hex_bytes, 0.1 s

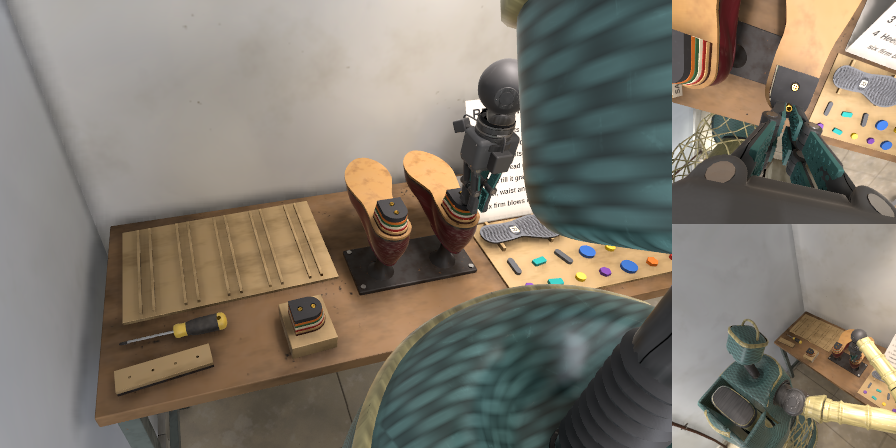R 286 590 730, 0 100 0, 96 0 28, 8. Base. Camera 822, 2 67 74, 100 -3 0

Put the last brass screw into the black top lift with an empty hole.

7FA8007F880380C7FFF1E800800800
